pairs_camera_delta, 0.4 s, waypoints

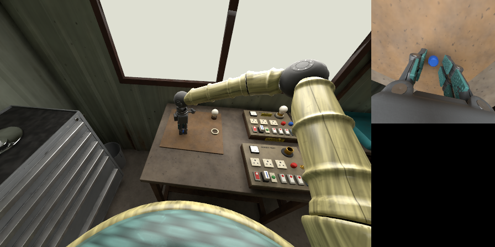R -20 37 887, -1 71 71, 18 70 -70, 39. Base. Camera 692, 0 -71 -71

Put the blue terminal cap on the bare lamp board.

position x=+0 y=+1 z=+0 grip=-23 | base forward=+0 left=+0 turn_left=+0.0
